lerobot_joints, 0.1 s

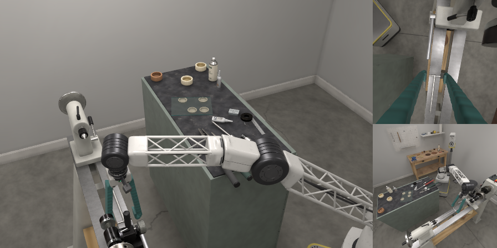R joints -26 51 35 -9 91 -109, 1088 423 46, 11 -13 -99, 71 70 -1, 80. Torso joints 238. Camera 487 1253 1262, 29 -74 -60, -93 -36 -1
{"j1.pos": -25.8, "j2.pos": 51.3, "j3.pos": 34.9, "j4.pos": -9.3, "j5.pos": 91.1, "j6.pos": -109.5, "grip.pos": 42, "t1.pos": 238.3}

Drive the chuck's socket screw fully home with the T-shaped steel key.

{"j1.pos": -25.7, "j2.pos": 50.5, "j3.pos": 38.2, "j4.pos": -9.4, "j5.pos": 88.1, "j6.pos": -109.0, "grip.pos": 39, "t1.pos": 238.3}
